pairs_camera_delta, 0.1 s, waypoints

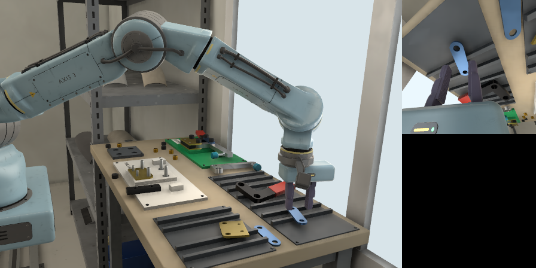R 188 144 761, -2 97 24, -99 1 -12, 31. Base. Camera 352, 3 -97 -24

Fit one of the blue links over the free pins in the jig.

position x=+0 y=+2 z=+3 rotation rx=+0.0 ry=+0.3 rz=+0.0 | base forward=+0 left=+0 turn_left=+0.0
